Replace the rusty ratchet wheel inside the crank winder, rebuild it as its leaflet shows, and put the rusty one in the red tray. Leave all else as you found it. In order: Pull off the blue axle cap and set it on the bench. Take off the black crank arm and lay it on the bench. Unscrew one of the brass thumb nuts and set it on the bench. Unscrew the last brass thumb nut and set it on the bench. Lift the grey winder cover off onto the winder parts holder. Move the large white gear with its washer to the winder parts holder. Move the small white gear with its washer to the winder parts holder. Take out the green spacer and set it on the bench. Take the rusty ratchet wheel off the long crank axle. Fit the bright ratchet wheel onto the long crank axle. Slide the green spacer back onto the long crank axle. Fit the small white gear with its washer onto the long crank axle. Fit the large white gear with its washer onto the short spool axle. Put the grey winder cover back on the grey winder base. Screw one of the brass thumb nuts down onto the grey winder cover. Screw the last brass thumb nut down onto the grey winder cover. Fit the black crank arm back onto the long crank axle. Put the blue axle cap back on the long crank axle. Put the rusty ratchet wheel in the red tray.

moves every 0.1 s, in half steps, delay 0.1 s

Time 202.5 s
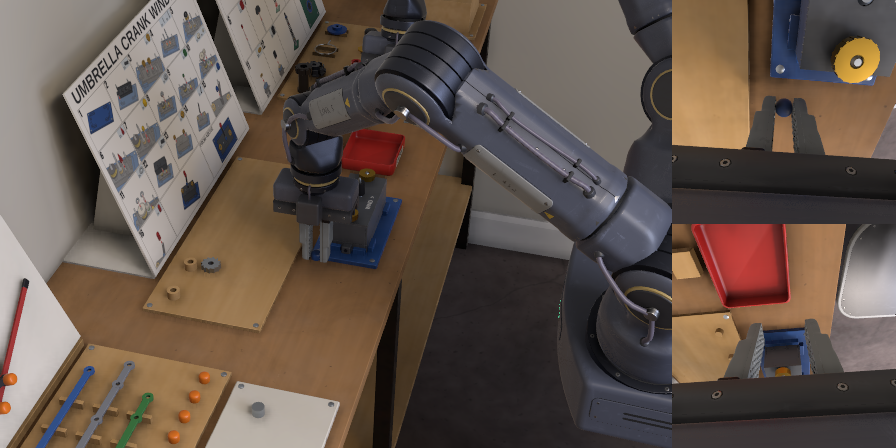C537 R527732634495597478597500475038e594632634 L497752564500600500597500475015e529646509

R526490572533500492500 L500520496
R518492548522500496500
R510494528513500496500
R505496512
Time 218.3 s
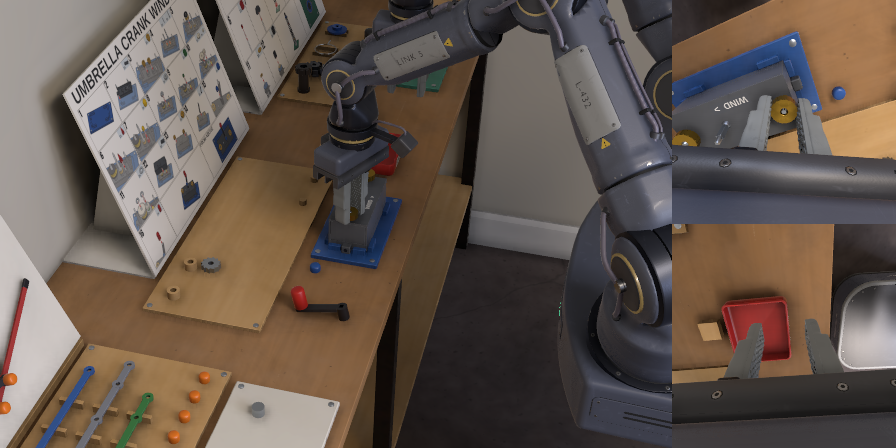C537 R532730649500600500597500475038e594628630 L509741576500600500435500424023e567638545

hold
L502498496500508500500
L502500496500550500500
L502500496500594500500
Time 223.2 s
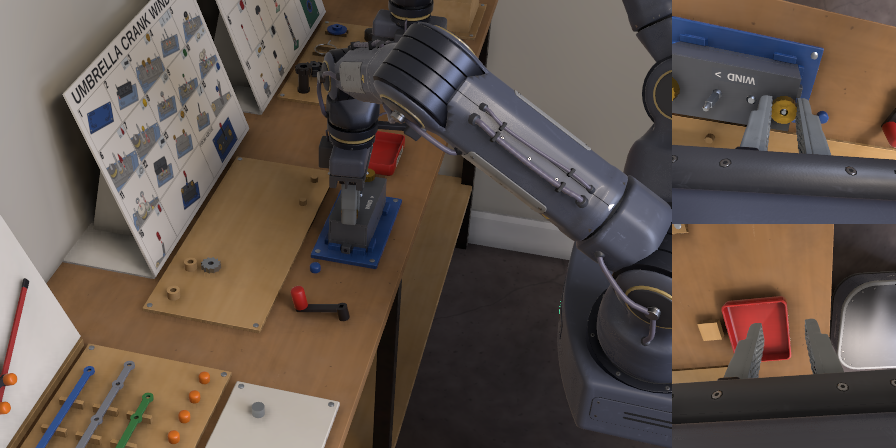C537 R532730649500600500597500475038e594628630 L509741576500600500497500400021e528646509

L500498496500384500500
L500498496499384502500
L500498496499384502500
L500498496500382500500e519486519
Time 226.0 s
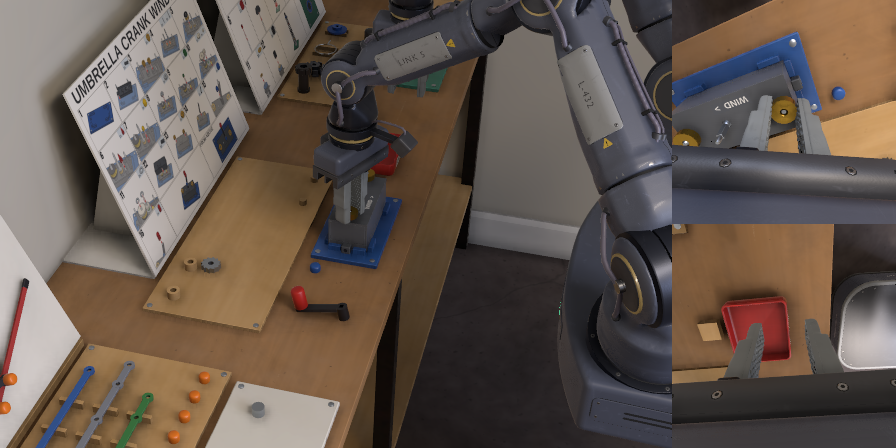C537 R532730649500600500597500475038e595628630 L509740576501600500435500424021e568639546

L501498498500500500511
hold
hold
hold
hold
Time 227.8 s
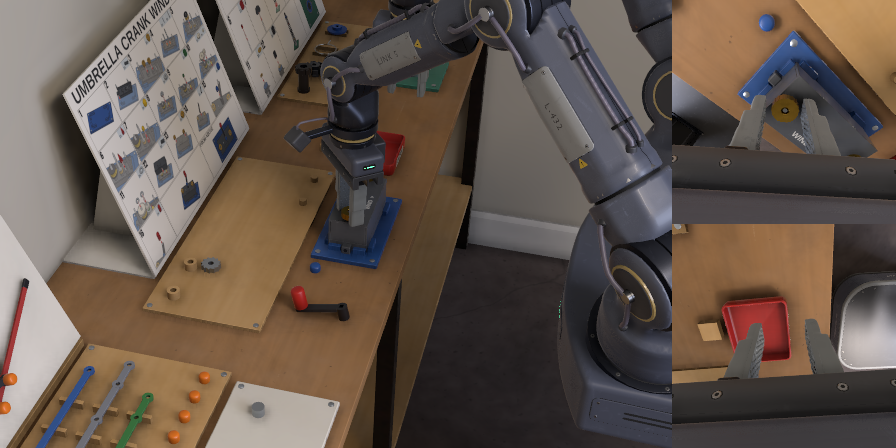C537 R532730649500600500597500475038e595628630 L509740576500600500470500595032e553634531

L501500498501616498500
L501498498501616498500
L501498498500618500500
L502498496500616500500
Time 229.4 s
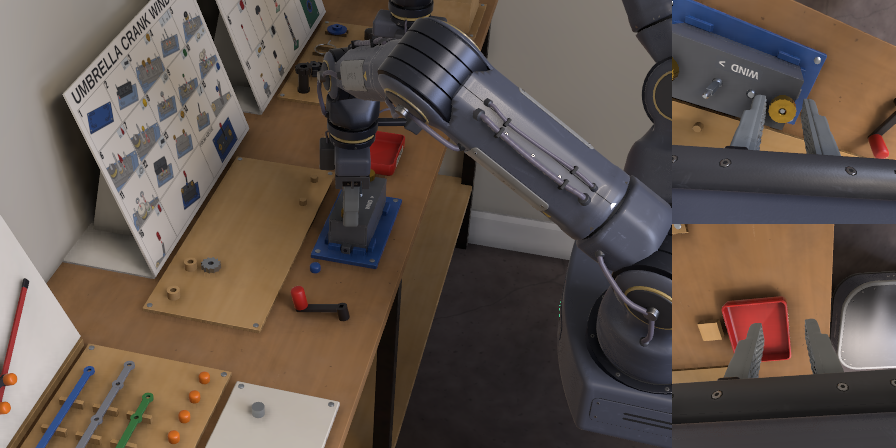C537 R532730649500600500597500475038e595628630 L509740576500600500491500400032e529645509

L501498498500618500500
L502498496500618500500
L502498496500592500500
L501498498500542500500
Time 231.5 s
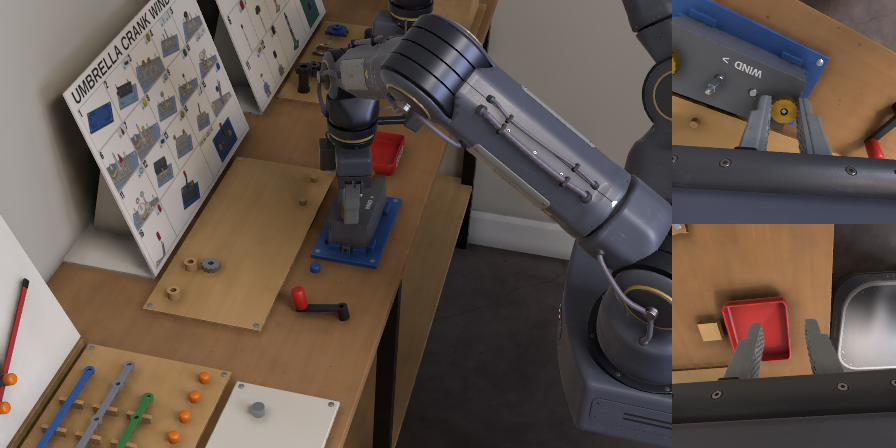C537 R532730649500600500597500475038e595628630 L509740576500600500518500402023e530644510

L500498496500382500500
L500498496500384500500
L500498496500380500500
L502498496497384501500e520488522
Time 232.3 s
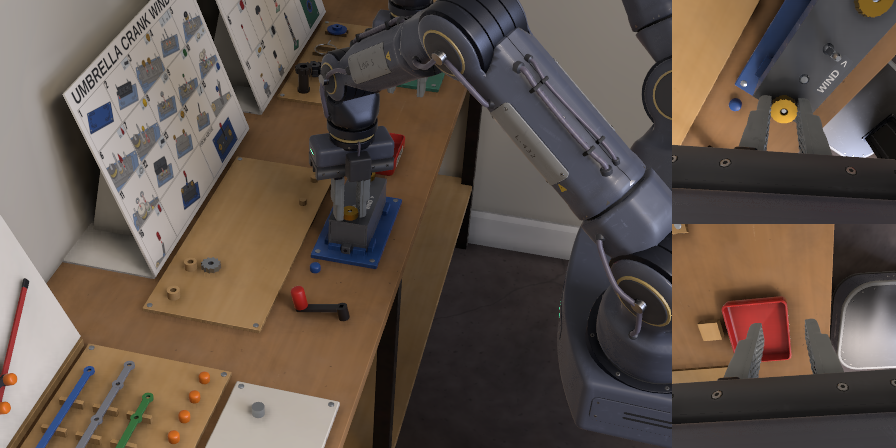C537 R532730649500600500597500475038e594628630 L509740576500600501592500538023e540637519

L503498495500384500500
L503498495500384500500
L502498496498382499500
L502498496498382499500
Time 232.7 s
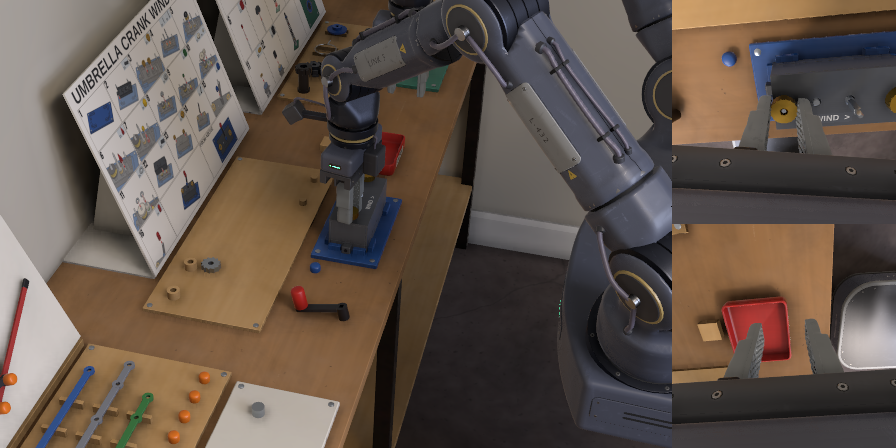C537 R532730649500600500597500475038e594628630 L509740576499600500530500595023e547634525

L502498496500382500500
L502498496500384500500
L502498496500382500500
L501498498500382500500
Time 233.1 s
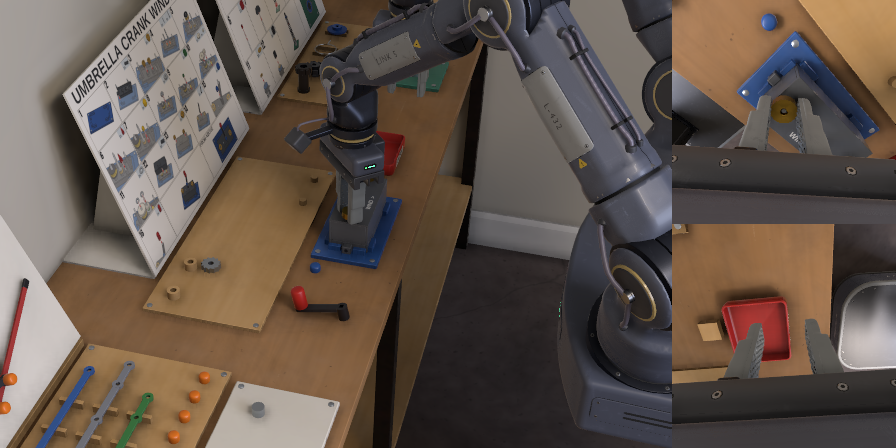C537 R532730649500600500597500475038e594628630 L509740576500600500445500583023e553634531

L501498498500384500500
L501498498499380502500
L501498498499384502500
L501498498500386500500
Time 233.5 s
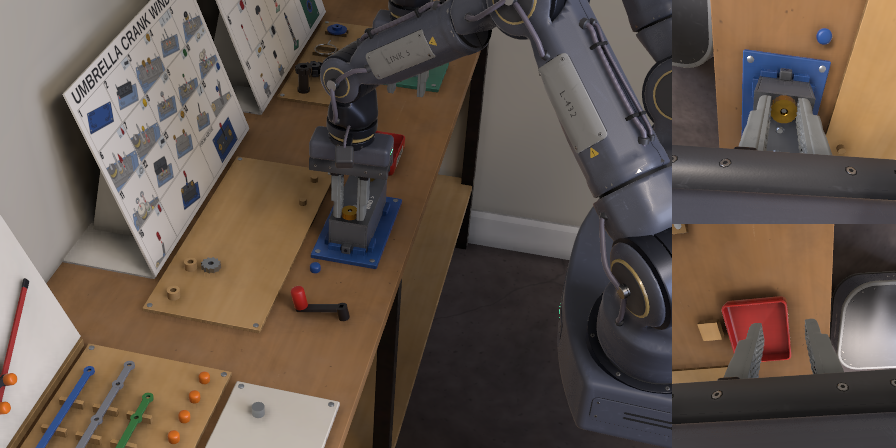C537 R532730649500600500597500475038e594628630 L509740576500600500401500510023e560635538

L501498498500382500500
L501498498500382500500
L501498498500410500500
L501498498499456502500
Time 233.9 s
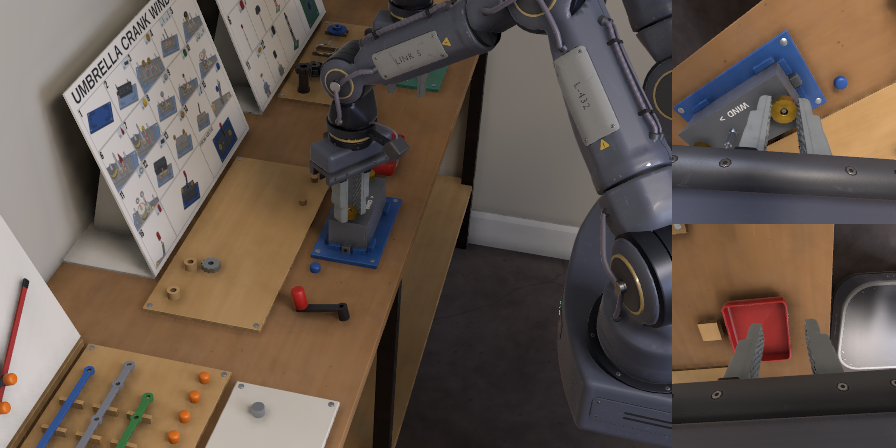C537 R532730649500600500597500475038e594628630 L509740576501600500427500431023e566638544

hold
hold
L501498498500502500510
hold
hold
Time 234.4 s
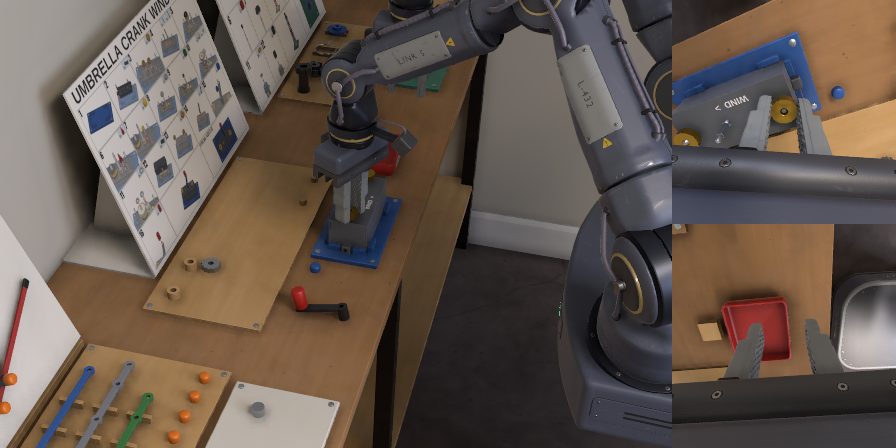C537 R532730649500600500597500475038e594628630 L509740576500600500435500424023e568639546

hold
L502500496500508500500
L502500496500548500500
L502498496500592500500
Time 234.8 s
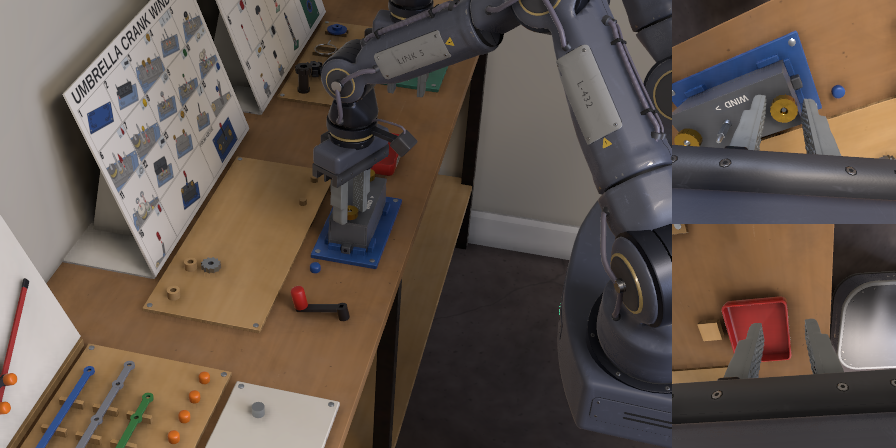C537 R532730649500600500597500475038e594628630 L509740576500600500433500426033e568639546

L499498497500614500500
L501498498500616500500
L501498498500618500500
L501498498500616500500
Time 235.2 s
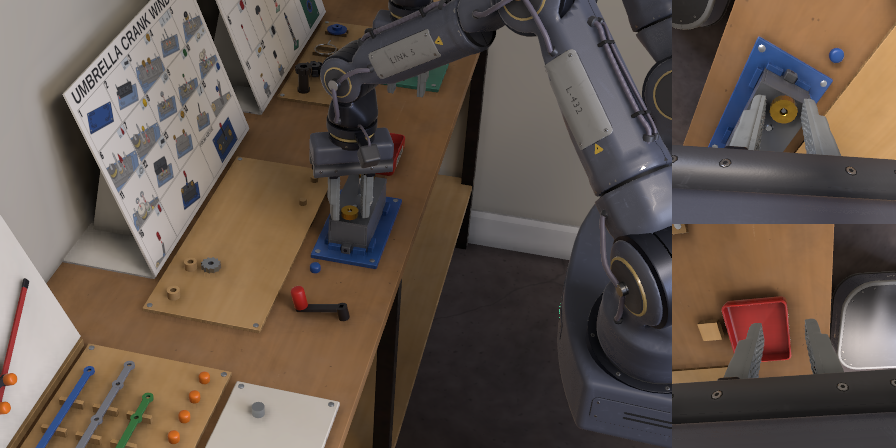C537 R532730649500600500597500475038e594628630 L509740576500600499400500494033e562636540

L501500498501616498500
L501498498501620498500
L502498496500618500500
L502498496502618501500
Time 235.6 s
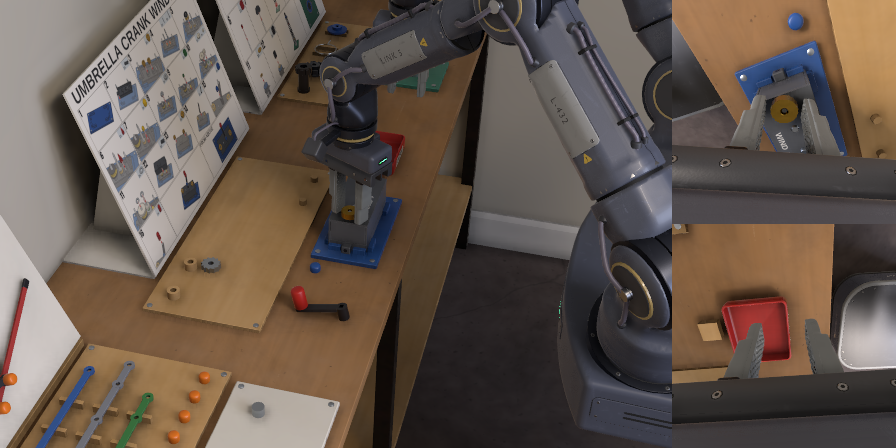C537 R532730649500600500597500475038e594628630 L509740576500600499432500573033e555634533

L501498498500616500500
L501498498500616500500
L501498498500616500500
L501500498500614500500
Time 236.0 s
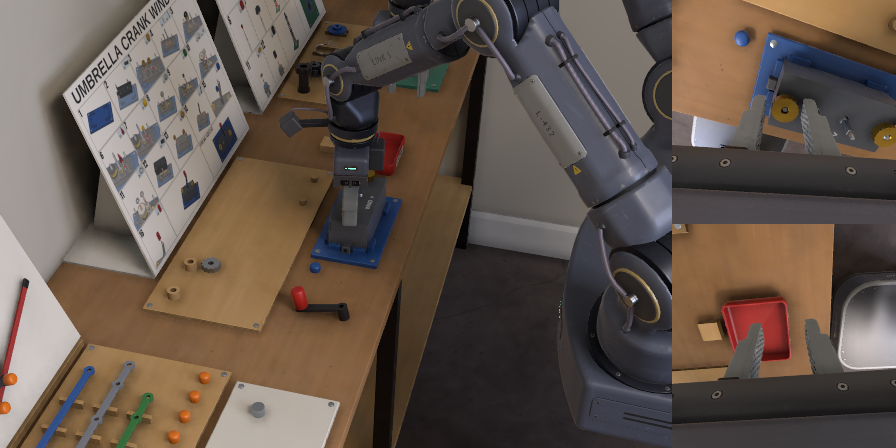C537 R532730649500600500597500475038e594628630 L509740576500600500515500599033e549634527

L503500499500614500500
L501498498500618500500
L502498496500620500500
L501498498500616500500
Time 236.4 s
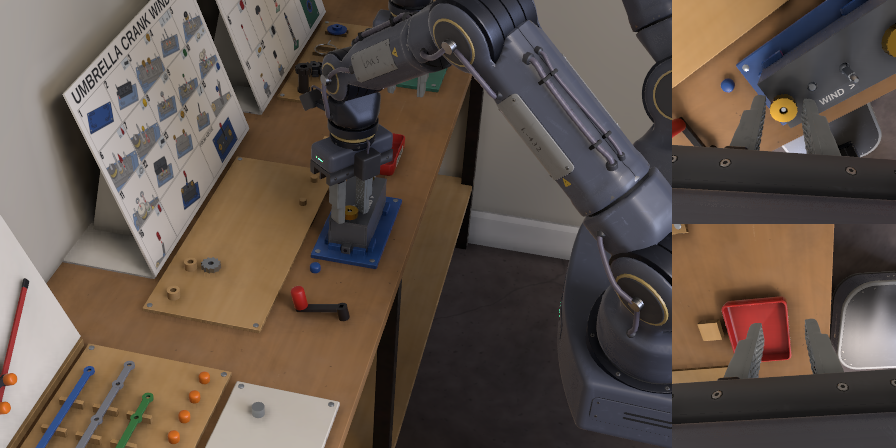C537 R532730649500600500597500475038e595628630 L509740576500600500586500552033e542636521

L501500498500618500500
L501500498500616500500
L502498496500616500500
L502498496500618500500
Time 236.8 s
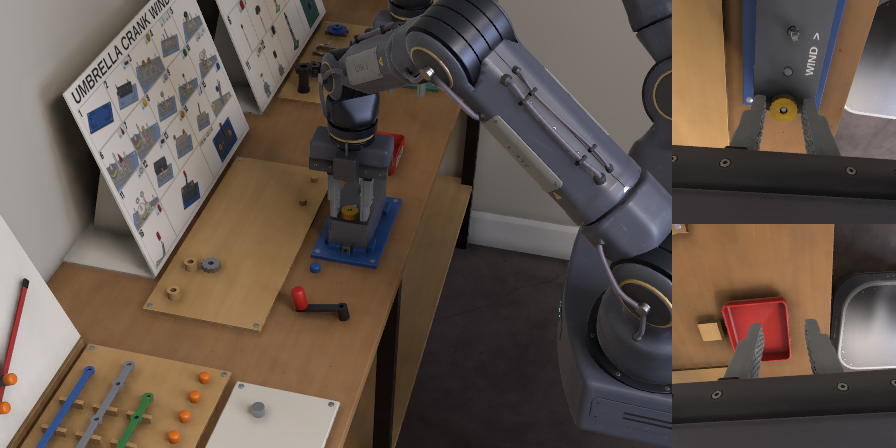C537 R532730649500600500597500475038e595628630 L509740576500600500595500468033e536639515

L501500498500620500500
L501500498500616500500
L501498498500618500500
L502498496500616500500
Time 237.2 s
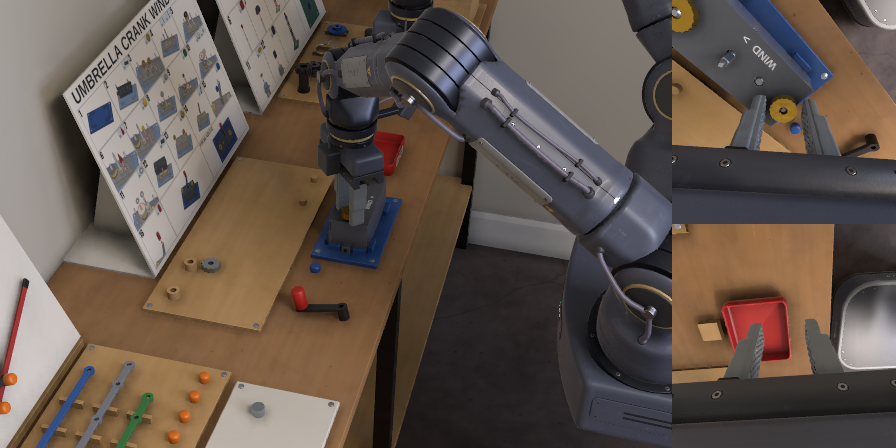C537 R532730649500600500597500475038e595628630 L509740576500600500534500406033e531643511

L501498498500616500500
L501500498500618500500
L503500499502616501500
L502498496500608500500
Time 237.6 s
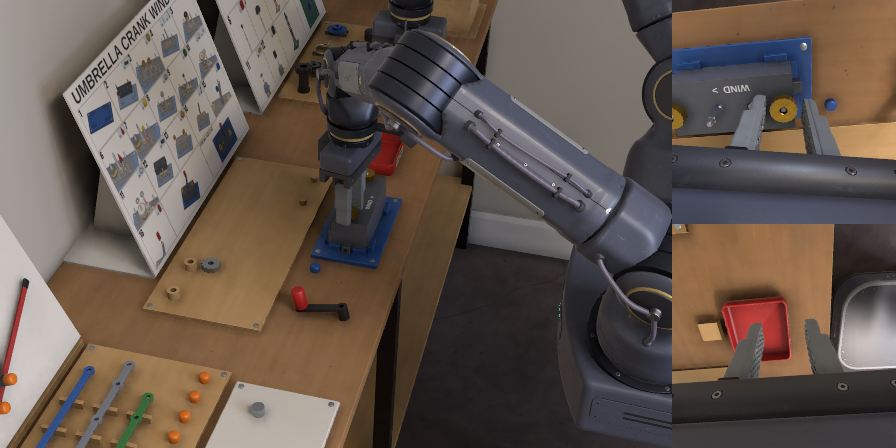C537 R532730649500600500597500475038e595628630 L509740576500600499449499414033e526648507

L501498498500568500500
hold
hold
L502498496500500500500
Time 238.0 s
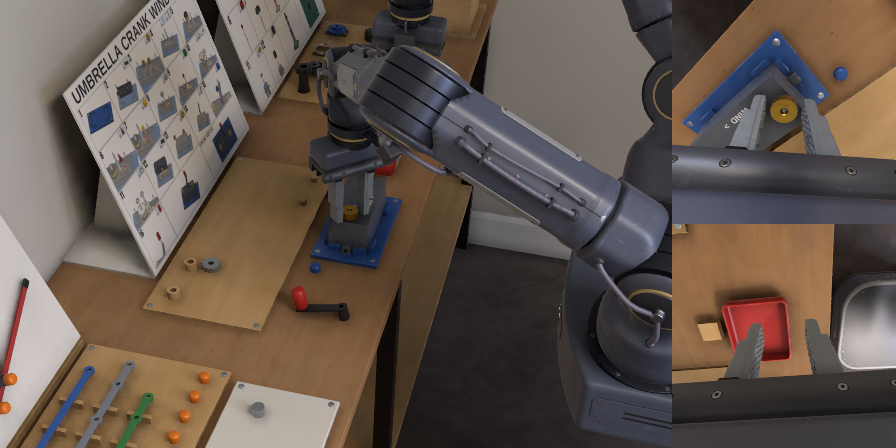C537 R532730649500600500597500475038e595628630 L509740576500600500413500451033e524651505

hold
hold
L501500498500500500483
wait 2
L501498498
hold
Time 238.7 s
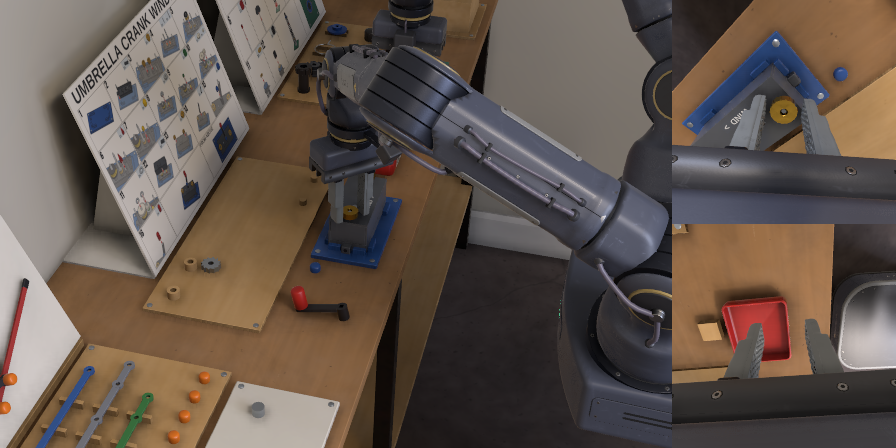C537 R532730649500600500597500475038e595628630 L509740576500600499413500451025e524651505

hold
L501498498500492500500
L501498498502450501493
L501498498502406501504
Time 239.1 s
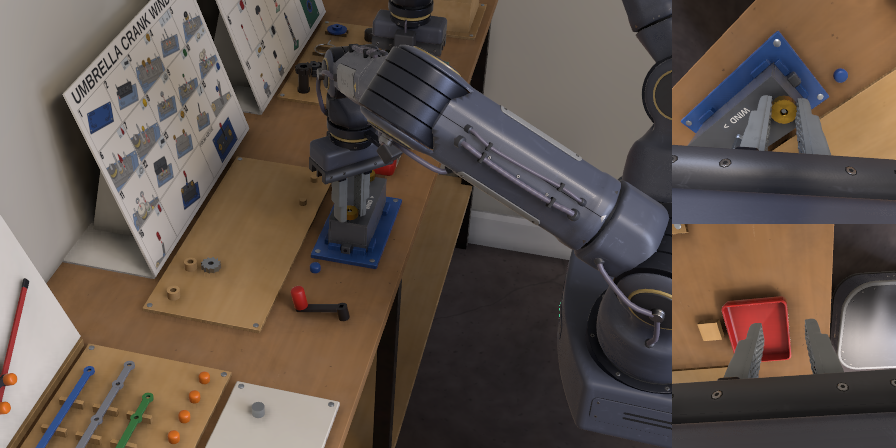C537 R532730649500600500597500475038e595628630 L509740576500600499416500445021e524651506

L501498498500386500500
L501498498500382500500
L501498498500380500500
L501498498500384500500
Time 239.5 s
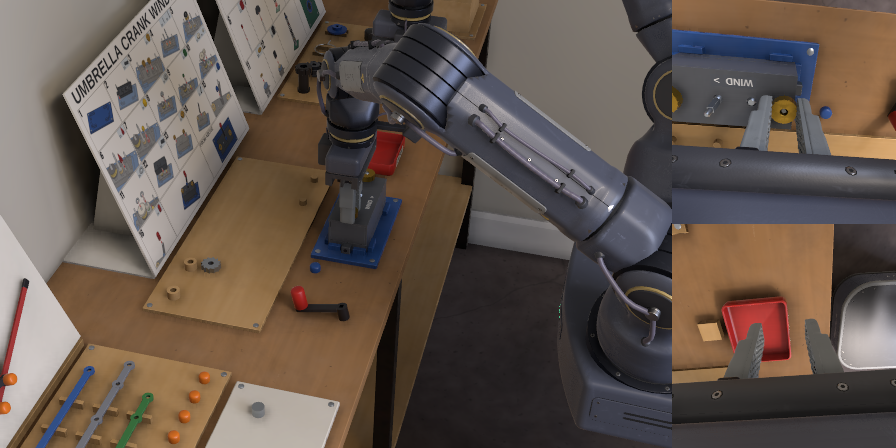C537 R532730649500600500597500475038e595628630 L509740576500600500486500401021e528646508

L499498497500386500500
L499498497500384500500
L500498496500382500500
L500498496499382502500
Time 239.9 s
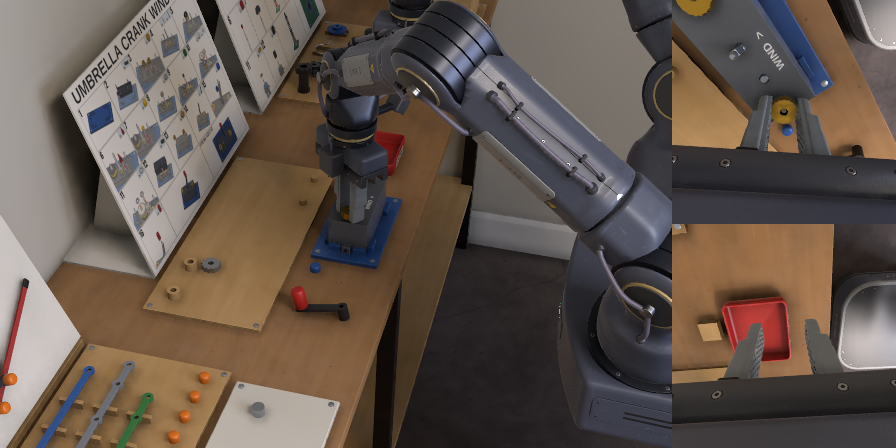C537 R532730649500600500597500475038e594628630 L509740576501600500567500426021e533642513

L500498496499382502500
L500498496500382500500
L500498496500382500500
L502498496498384499500
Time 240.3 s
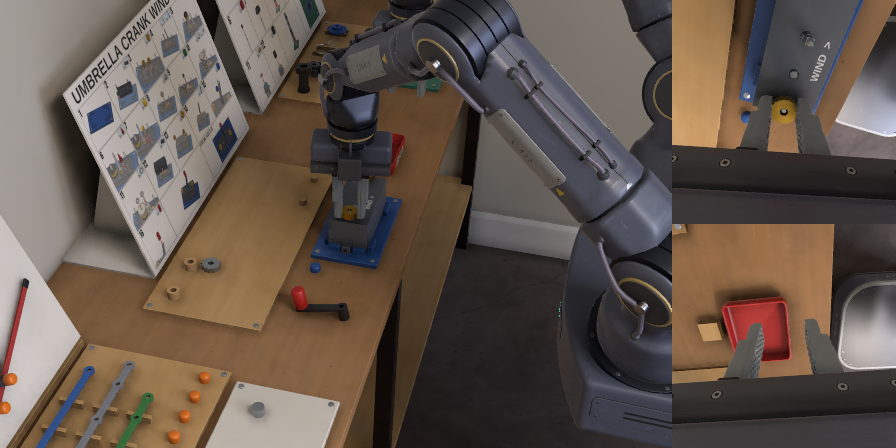C537 R532730649500600500597500475038e594628630 L509740576500600501600500505021e538638517

L502498496498380499500
L503498495500382500500
L503498495500384500500
L502498496498382499500
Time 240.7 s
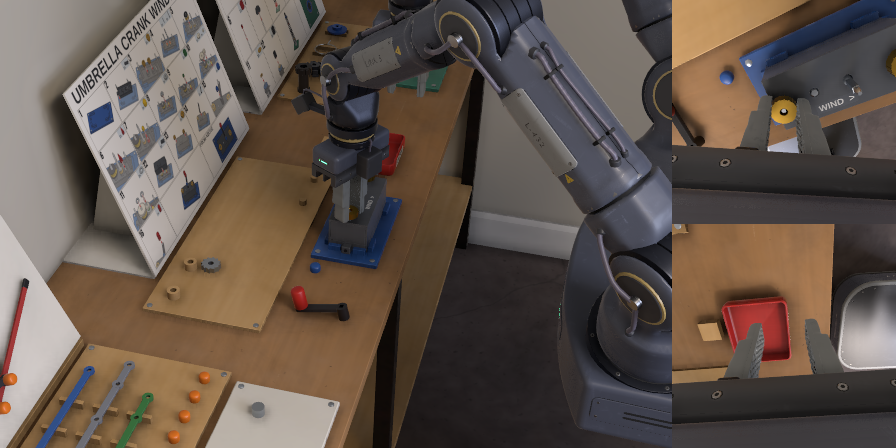C537 R532730649500600500597500475038e594628630 L509740576500600501559500580021e545635523

L502498496498382499500
L502498496500382500500
L502498496500382500500
L502498496500384500500
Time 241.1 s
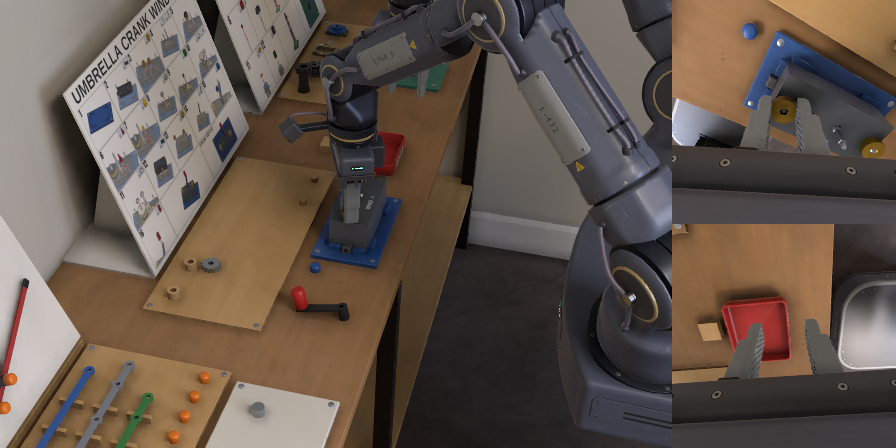C537 R532730649500600500597500475038e594628630 L509740576500600500475500597021e551634529

L502498496500382500500
L501498498500382500500
L501498498500384500500
L501498498500384500500
